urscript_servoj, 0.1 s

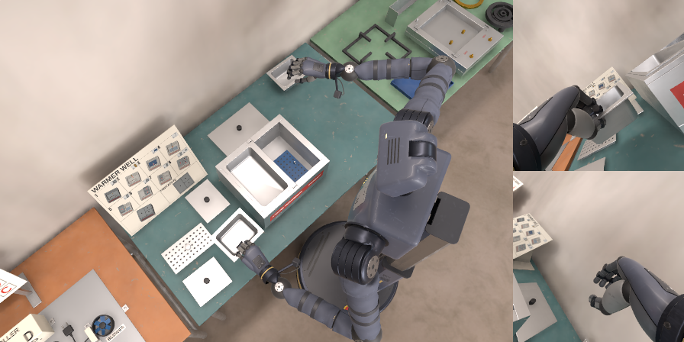R joints -23 74 3 111 -42 -4 108, 538 -390 342, 64 15 -75, 71 24 66, 24, tips 15 28 124, 21 66 125, 4 66 125, -12 67 121, -27 69 109. L joints -30 21 4 109 117 -18 -99, 423 251 166, 65 -24 -72, -67 26 -69, 0, tips 16 -39 123, 21 -52 125, 3 -51 125, -12 -54 120, -28 -50 109. Torso joints 889. Base. Camera 157 508 1737, 22 -32 -92, -89 -46 -5
servoj([-0.4002, 1.2870, 0.0552, 1.9342, -0.7279, -0.0726, 1.8850]) # right
rq_move(192) # right
set_thumb([0.015, 0.028, 0.124]) # right
set_index([0.021, 0.066, 0.125]) # right
set_middle([0.004, 0.066, 0.125]) # right
set_ring([-0.012, 0.067, 0.121]) # right
set_little([-0.027, 0.069, 0.109]) # right
servoj([-0.5295, 0.3752, 0.0775, 1.8938, 2.0392, -0.3153, -1.7337]) # left
rq_move(255) # left
set_thumb([0.016, -0.039, 0.123]) # left
set_index([0.021, -0.052, 0.125]) # left
set_middle([0.003, -0.051, 0.125]) # left
set_ring([-0.012, -0.054, 0.120]) # left
set_little([-0.028, -0.050, 0.109]) # left
set_torso([0.889])
set_base([0.000, 0.000, 0.0000])

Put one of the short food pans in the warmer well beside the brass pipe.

servoj([-0.3983, 1.2900, 0.0522, 1.9350, -0.7265, -0.0752, 1.8857]) # right
set_thumb([0.015, 0.027, 0.124]) # right
set_index([0.020, 0.066, 0.125]) # right
servoj([-0.4969, 0.6370, -0.1178, 2.0406, 1.9919, -0.0105, -1.5088]) # left
rq_move(254) # left
set_thumb([0.020, -0.071, 0.106]) # left
set_index([0.019, -0.031, 0.115]) # left
set_middle([0.005, -0.040, 0.119]) # left
set_ring([-0.012, -0.053, 0.120]) # left
set_little([-0.027, -0.051, 0.109]) # left
set_base([0.000, 0.000, -0.0005])
